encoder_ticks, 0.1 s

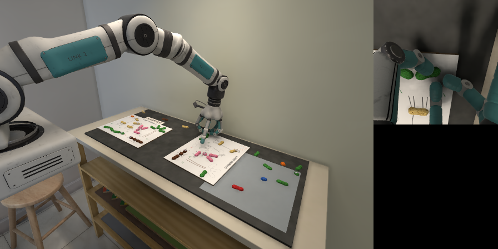R joints 15 65 56 4 63 39, 728 -161 23, -6 8 -100, 57 -82 -10, 20, tips 0 -18 132, 112 -36 129, 11 14 132, -10 15 132, -111 -36 131. Torso joints 669. Base. Camera -5 -543 453, 74 52 -43, 58 -81 3
2217,2789,2683,2092,2769,2486,20,0,-18,132,112,-36,129,11,14,132,-10,15,132,-111,-36,131,669,0,0,2048

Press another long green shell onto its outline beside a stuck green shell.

2221,2777,2699,2110,2785,2474,20,0,-18,132,112,-36,129,10,14,133,-11,15,132,-113,-37,129,669,0,0,2048
